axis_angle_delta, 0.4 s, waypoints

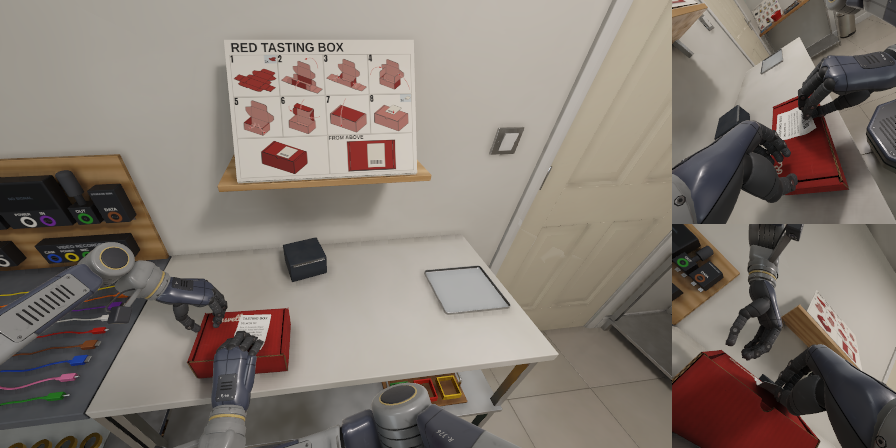R 465 156 918, 84 -10 -53, 53 4 85, 0, tips 15 41 124, 21 53 125, 4 52 124, -12 48 121, -28 51 109. L 522 244 928, -7 -3 -100, -27 96 -1, 25, tips 15 -27 124, 21 -67 125, 4 -67 125, -12 -67 122, -27 -70 110. Base. Head -7 36. Camera 120 -8 1477, 81 -10 -58, -12 -99 0

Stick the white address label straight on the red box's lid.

right position: 2.2 -0.3 3.6; thumb: 0.1 1.0 -0.4; index: 0.0 -0.6 -0.3; middle: 0.0 -0.3 -0.1; ring: 0.0 0.0 0.0; little: 0.0 0.0 0.0
left position: -0.1 -0.3 -2.3; rotation: 0.10 -0.97 0.22 0.1; gripper: 2.5; thumb: 0.0 0.0 0.0; index: 0.0 0.0 0.0; middle: 0.0 0.0 0.0; ring: 0.0 0.0 0.0; little: 0.0 0.0 0.0
base: 0.0 0.0 0.0
